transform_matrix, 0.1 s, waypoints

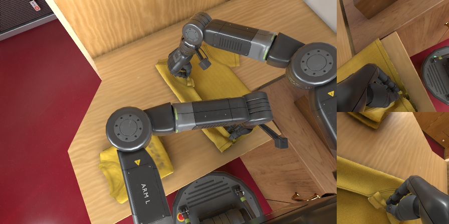R 609 -13 838, -2 -34 -94, 6 94 -35, 0, tips 15 39 125, 21 49 125, 7 48 126, -13 47 122, -27 49 109. L 330 -83 835, -16 47 -87, -27 83 49, 0, tips 14 -40 125, 21 -51 126, 4 -49 126, -13 -47 122, -28 -49 109. Base. Camera 245 159 1532, 33 -8 -94, -33 -94 -3
right matrix: -0.998 0.058 -0.021 0.609 0.062 0.937 -0.344 -0.013 0.000 -0.345 -0.939 0.838; gripper: 0.000; thumb: 0.015 0.039 0.125; index: 0.021 0.049 0.125; middle: 0.007 0.048 0.126; ring: -0.013 0.047 0.122; little: -0.027 0.049 0.109
left matrix: -0.950 -0.272 -0.156 0.330 -0.313 0.826 0.469 -0.083 0.002 0.494 -0.870 0.835; gripper: 0.000; thumb: 0.014 -0.040 0.125; index: 0.021 -0.051 0.126; middle: 0.004 -0.049 0.126; ring: -0.013 -0.047 0.122; little: -0.028 -0.049 0.109
base: 0.000 0.000 0.000

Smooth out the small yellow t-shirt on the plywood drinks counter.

right matrix: -0.998 0.057 -0.024 0.609 0.062 0.939 -0.338 -0.011 0.003 -0.339 -0.941 0.855; thumb: 0.018 0.070 0.111; index: 0.019 0.032 0.118; middle: 0.005 0.038 0.121; ring: -0.013 0.046 0.122; little: -0.028 0.049 0.110
left matrix: -0.950 -0.273 -0.154 0.328 -0.313 0.826 0.468 -0.073 0.000 0.493 -0.870 0.854; thumb: 0.019 -0.073 0.110; index: 0.019 -0.033 0.118; middle: 0.005 -0.041 0.121; ring: -0.013 -0.048 0.122
